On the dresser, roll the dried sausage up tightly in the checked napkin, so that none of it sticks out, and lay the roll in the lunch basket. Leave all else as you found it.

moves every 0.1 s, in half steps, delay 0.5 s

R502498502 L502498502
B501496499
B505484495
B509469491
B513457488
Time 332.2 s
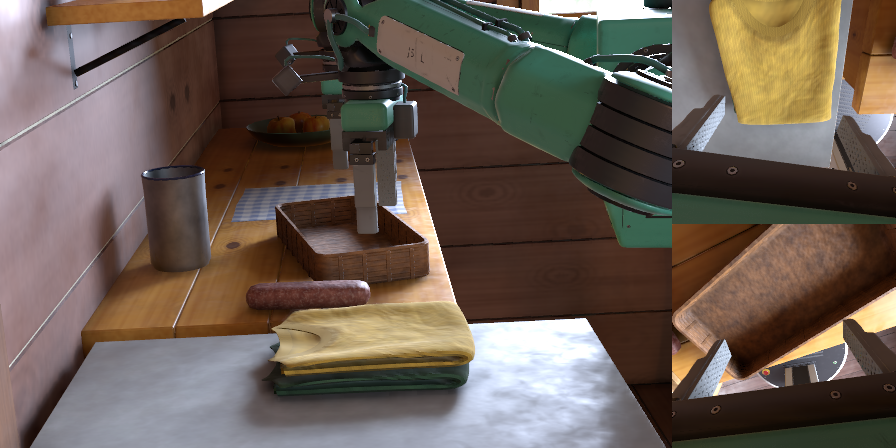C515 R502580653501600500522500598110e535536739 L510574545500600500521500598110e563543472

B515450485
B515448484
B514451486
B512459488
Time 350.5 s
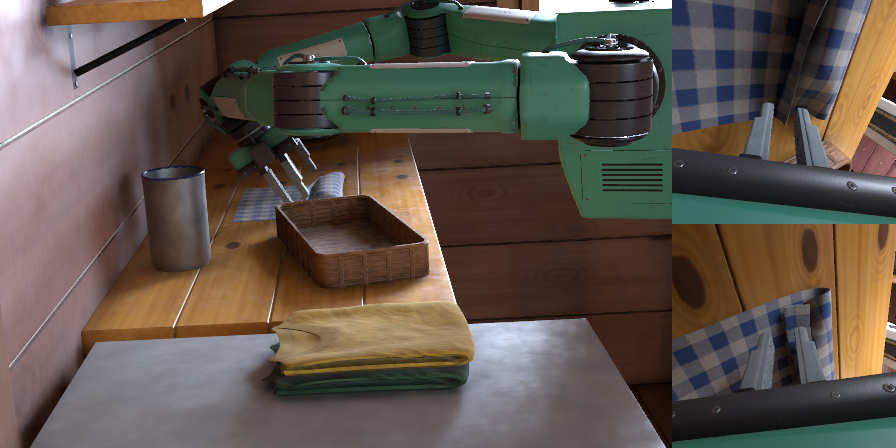C515 R482609771551586498586449498021e545542789 L481608719551586499586449498021e491551634

R465502499506528523500 L473504499495474522500
R465502501506526523505 L472504497495474522505
R471502499505526521500 L477502498495474522500
R477502500505526521500 L479504497495474522500
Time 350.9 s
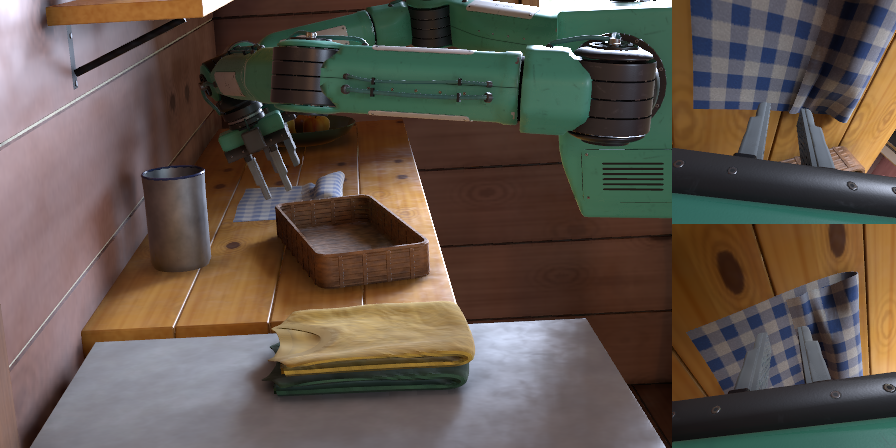C515 R472605772531595497594469486027e546539790 L471605719531595501595469509027e491544632

R479506499504520517500 L481506499496480517500
R479514499503514512500 L483512498497486511500
R485530498 L485526498500492506500e501510514
R491538498 L489538497
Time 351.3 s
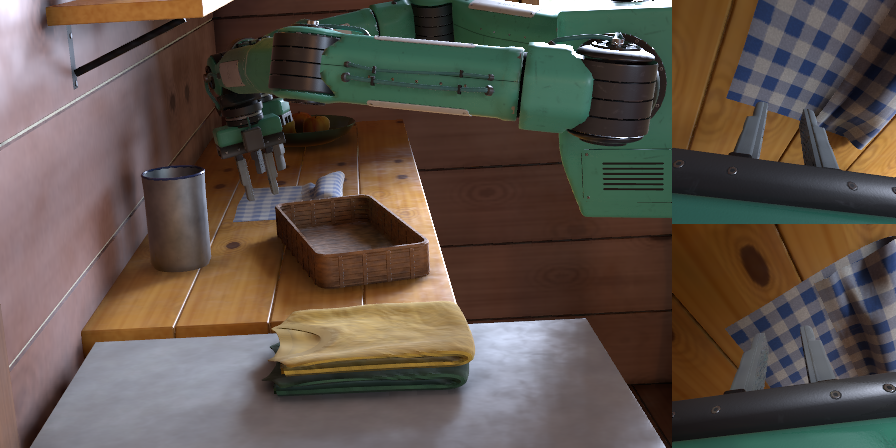C515 R464606772513599497593487466032e548538792 L465606719514599502595486529032e491540631

R496526499 L495524497
hold
R504496499 L501496498
hold
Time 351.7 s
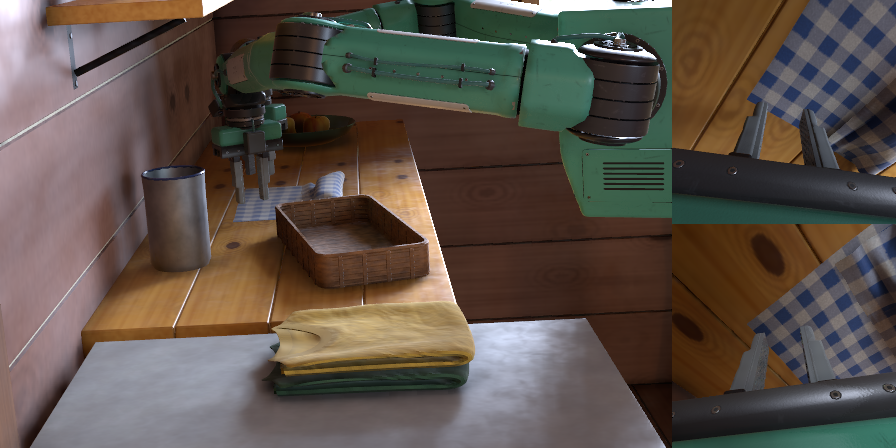C515 R459607772501600499588499452032e548539793 L461607719502600500590498543032e492538632

hold
hold
R501500498502500501500 L501500498
R502502500 L500502500498500500500
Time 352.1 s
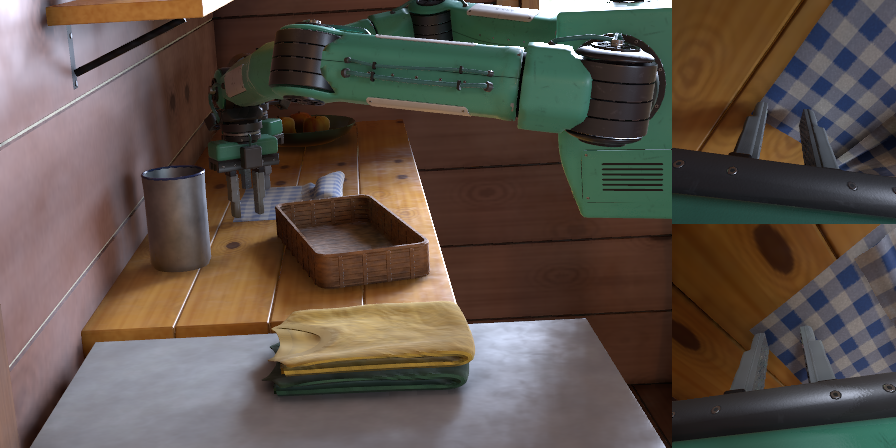C515 R457614772500600499587499451032e547542792 L458613719500600500589500545032e492540633

R500506502 L498508500
R500512502 L500512500
R503510497500500500493 L504510499500500502493
R509508494 L508508500
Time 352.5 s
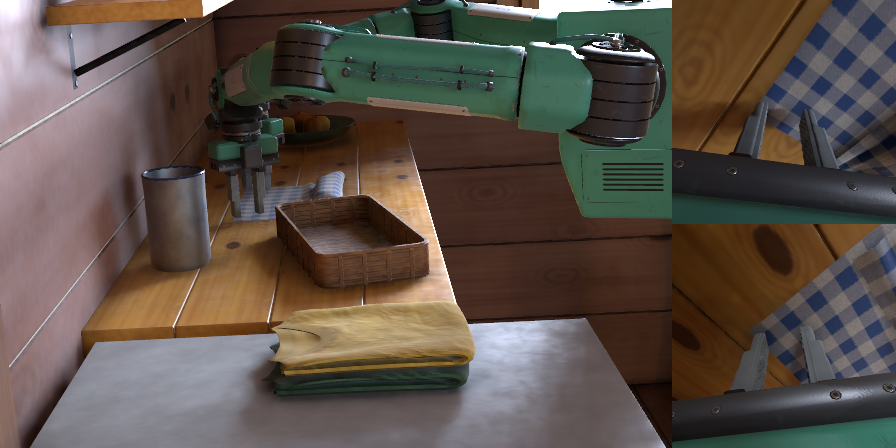C515 R457614772500600500587500451032e547542792 L458613719500600500589500545032e492540633

R511508493500500500490 L511508501500500500490
R511508493500500500490 L514506505500502498490
R511508495500500500491 L511508503500500500493
R513508495500500500493 L511508503500500500493
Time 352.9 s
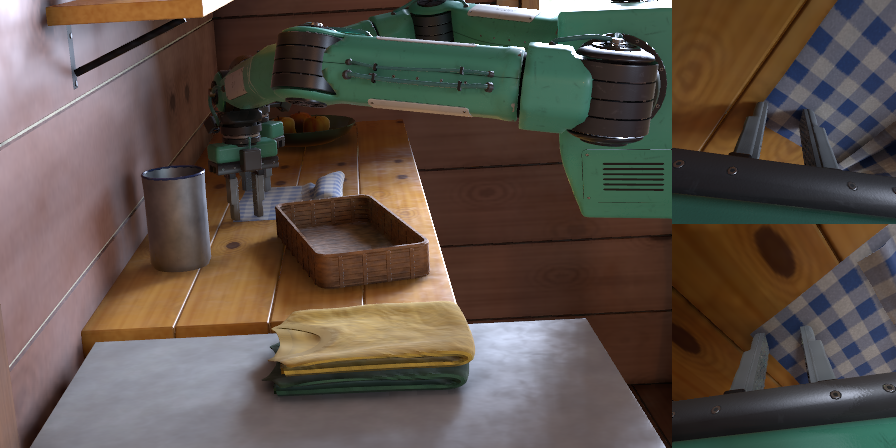C515 R457615773499600500587501451032e547542792 L458614719500600500589501545028e492542634

R511508495 L511508501
R509508496500500500495 L511506501
L509506502
hold
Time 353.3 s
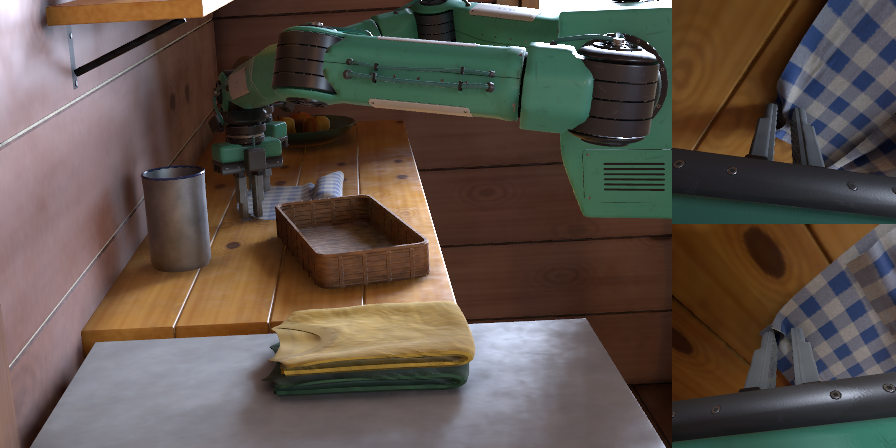C515 R459615772499600500587501451009e548542793 L460614720499600500589500545007e492542634

hold
hold
R514482499501490504500 L514484499500512506500
R524458498501478510500 L523460500499522513500
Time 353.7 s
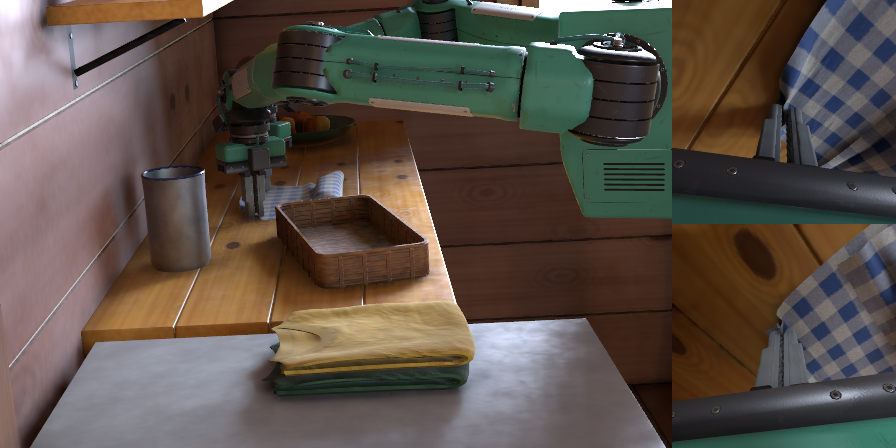C515 R460615771499600500587501451002e549542794 L461614721499600500589501545007e492541634

R528434497502472516500 L527438499500528516500
R528428497502470518500 L526434498498532517495e507450488
R532432496505468519500 L528438497497532519500
R538440497507468519500 L535444499495530520500
R547448497507468519500 L545450499494530518500
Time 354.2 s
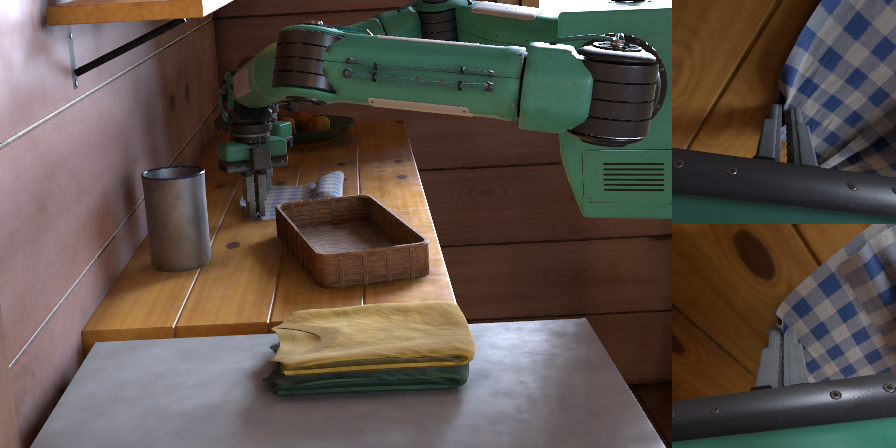C515 R461614771498600501589502454002e551541796 L462614721498600500591502542006e492540634

R555452496507468519500 L551456497492532518500
R563462496509468518500e569488538 L555464496492532518500
R567472497510468516500 L561470497492532517500e516460506
R573484496510468508500 L569480497490532509500e515468511
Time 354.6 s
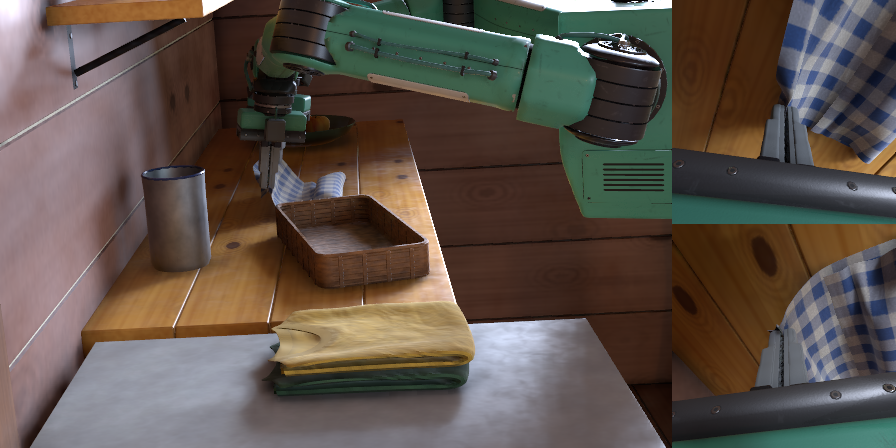C515 R467600771484599501596516475002e562534805 L468601721484599500597516520002e493529630

R580496496513466501500 L574492498486534503500
R581510496514466499500 L572510498485534500500
R578520497514466499500 L569522497487534499500
R567538497512464499500 L563536496487536499500
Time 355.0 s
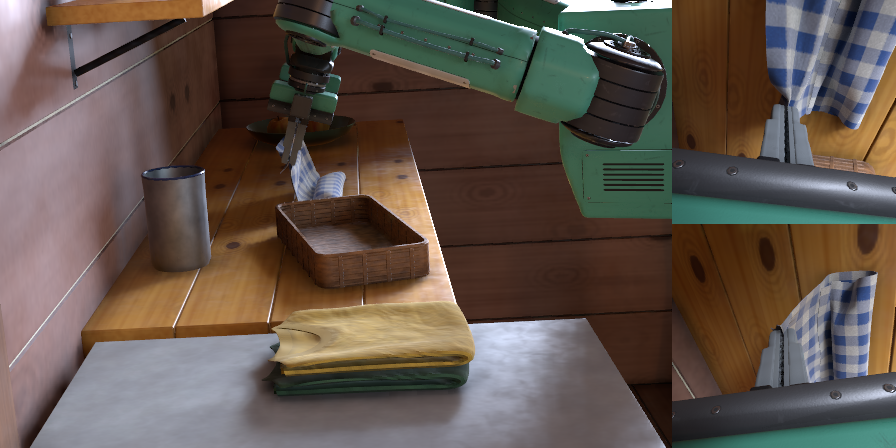C515 R479590770469595501595531500002e578530814 L478591721470595501595530495002e496519629

R557554498512464499500 L555550496487536499500e500516525
R541568498514464499500 L539564498487534499500e499522527
R524572496514466499500 L524566498488534501500
R505566497512470499500e490516501 L505562497490530501500
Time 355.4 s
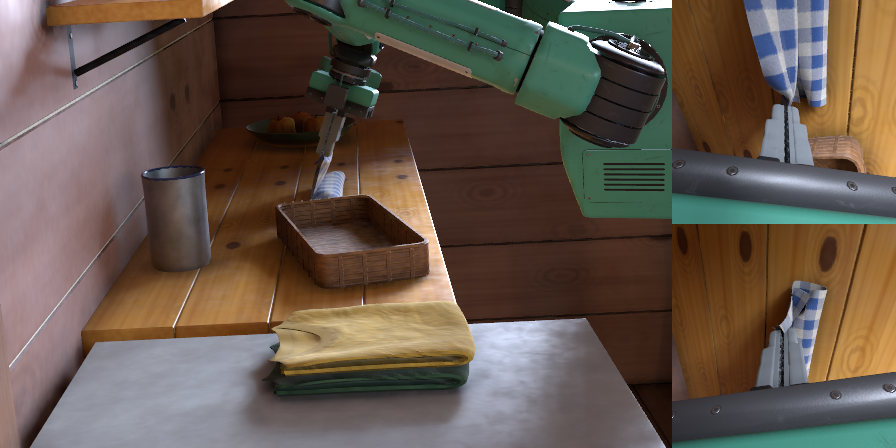C515 R496589770465594501590533527002e592531820 L494590720465594501589533468002e499514631

R493552498508476500519e483512498 L493552496492526500519
R494526500504486501500e489508499 L495528495
R502506500e498500499 L503506495498504500500
R509494504e506500500 L511492493
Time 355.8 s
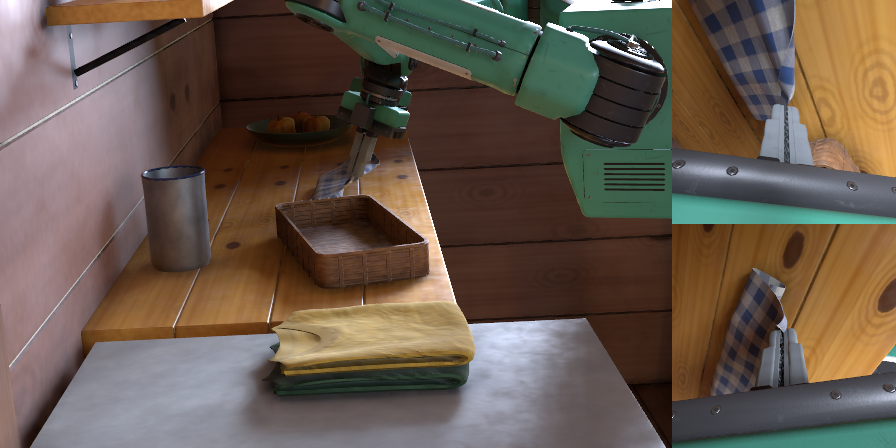C515 R508601770465594501579529554002e601537824 L505601720466594501577528443002e499517636

R512484507 L510484491
R511462512 L506456499
R510442514 L501430510502500500503
R509442518 L496442517501494498500
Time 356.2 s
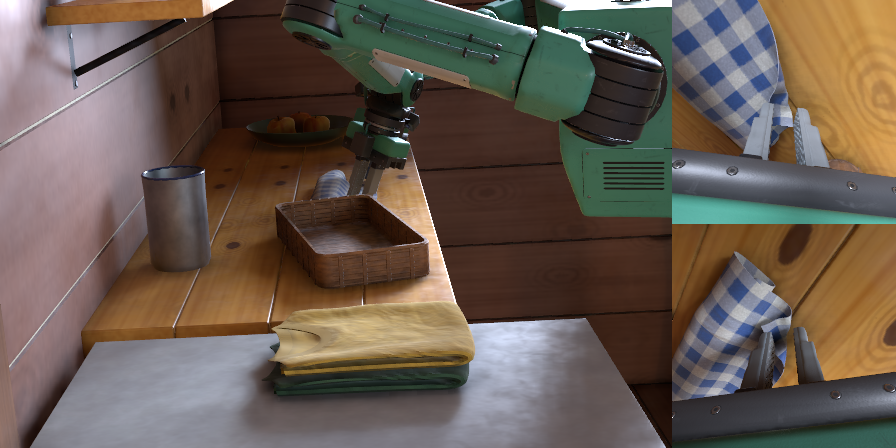C515 R508612770466594501568524569021e599540824 L505612720466594501565524428021e497522638

R510454522500502498507 L490470519501488496509
R508468525499508494500 L489490521504480491500
R509480527498514490507 L489496521505472486508e500514516
R510484531498518490500 L486500526505468486500
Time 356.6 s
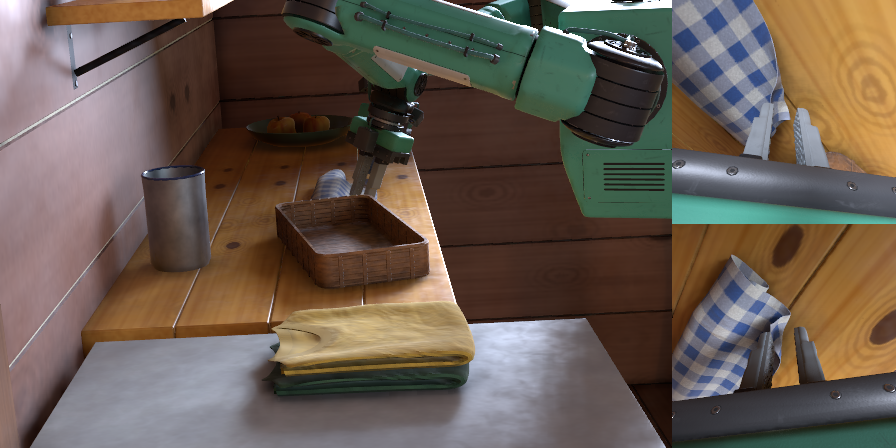C515 R510610771466594501568524569021e603539825 L507609719466594501565524428021e498520637

R514482540498518490508 L481500532507468488509
R516480546495520489500 L482502534507468486500
R514480548495522487507e513492501 L480502534505468486508
R515480550495522487500 L480502536505468486500
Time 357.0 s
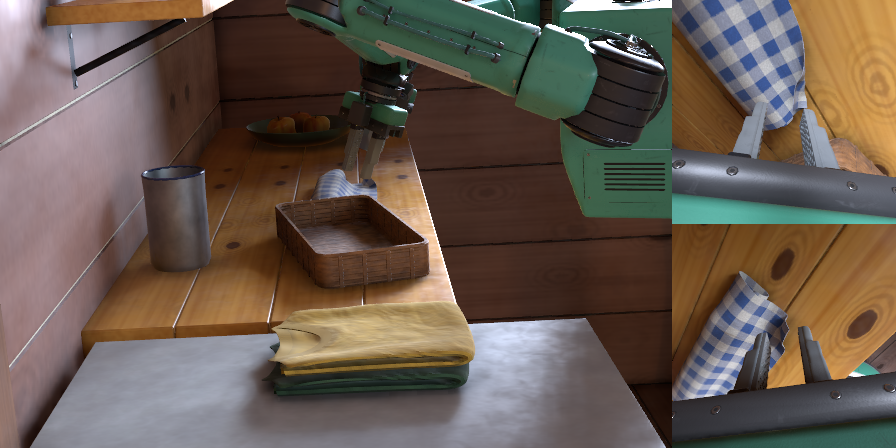C515 R512599776466594501569524568028e608538825 L505599723468595500570523432033e499518638

R515478550497522486508 L482500535507468488509
R516480548497520486500 L482500535507468488500
R516480546497520488503 L480500534507468486507
R514482538496516491500 L482502534507470486500e508524533
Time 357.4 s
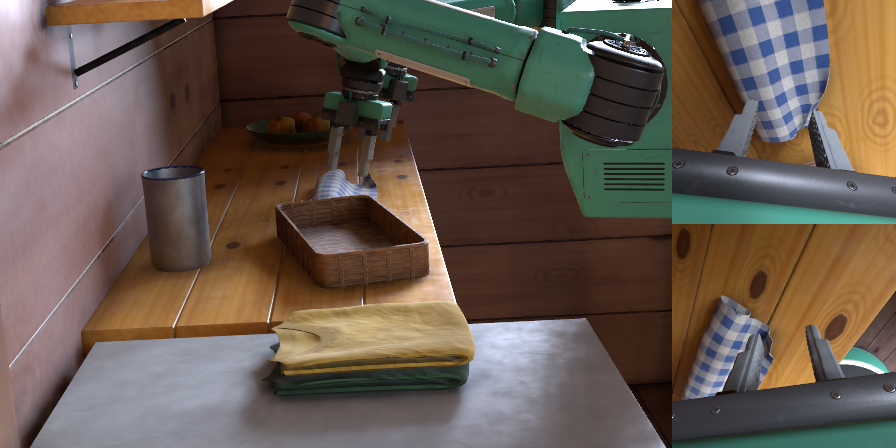C515 R514595786475597502581520556042e611538826 L501599731481598497588516455050e499523643

R509486527498512492500 L485500529506474490500
R505492513 L492498517503484495500
hold
R501498498500500500500
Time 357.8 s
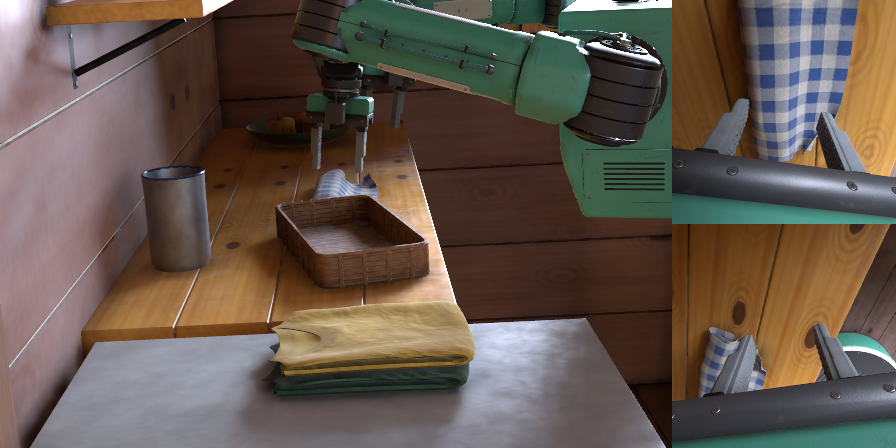C515 R518591797486599501590513541057e614537826 L497600740492600497597508478067e500529649

hold
L502500500
L500516500500502500500
L501532498500504500500
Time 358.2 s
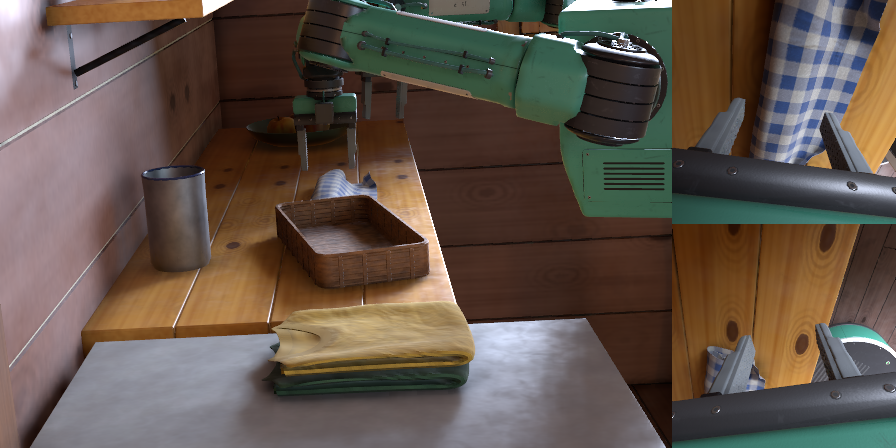C515 R520589804491600500594508532060e615536826 L493601746500600500600500497074e501533654

L501538498
L501538498500502500496
L501536498
L501530498
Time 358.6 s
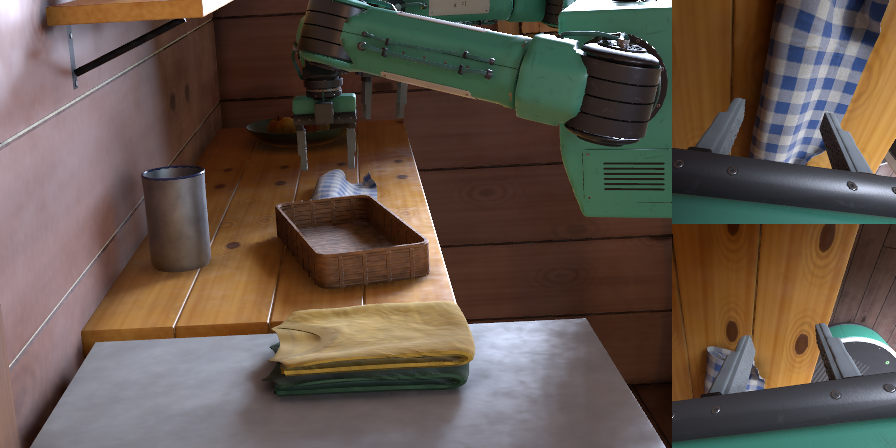C515 R520589804491600500594508532060e615537826 L493601746500600500600500497074e501533654

L501516498
hold
hold
L501498498502500501471
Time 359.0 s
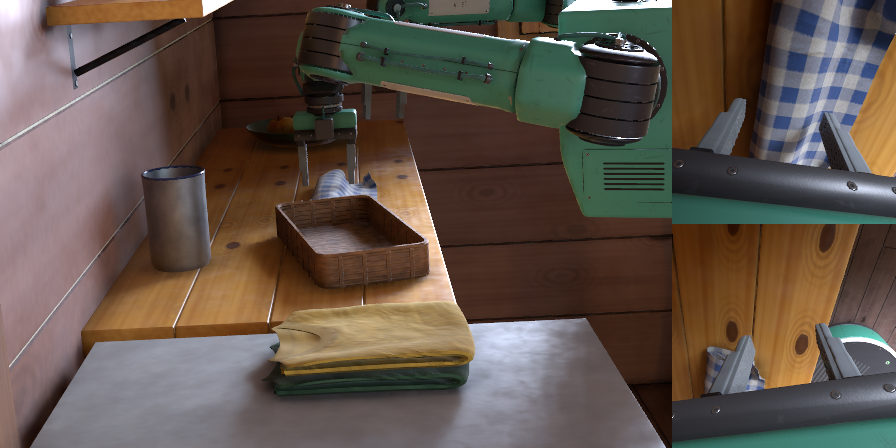C515 R520589804491600500594508532060e615537826 L493609746500600499600500495070e501538655

Le501498504
L501498498500500500500
L501496498
hold
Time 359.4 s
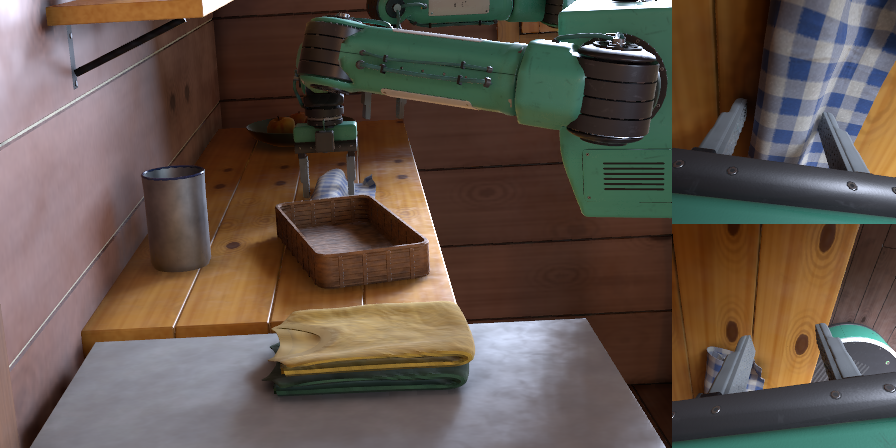C515 R520589804491600500594508532060e615537826 L493613746500600499600500495070e500540655

hold
L501496498500500500494
hold
hold
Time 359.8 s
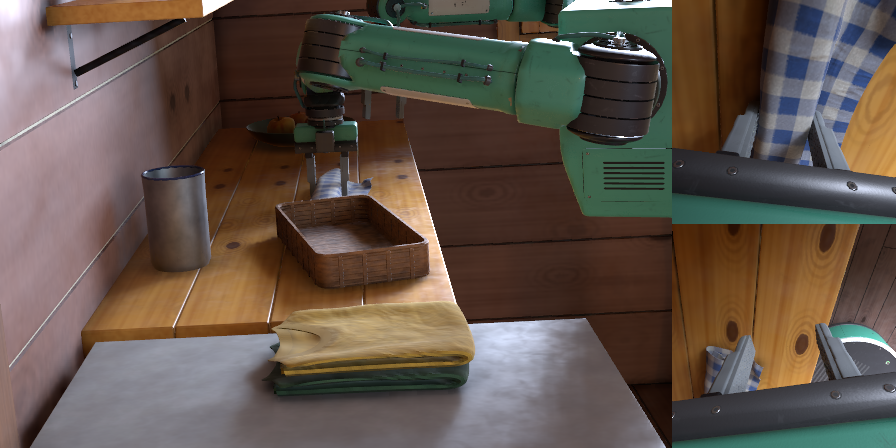C515 R519589804491600500594508532060e615536826 L493613746500600500600500495045e500539655

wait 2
L501472498
L501444498
L500426494e505464497
L501418487e505456488
L500408475e500454477
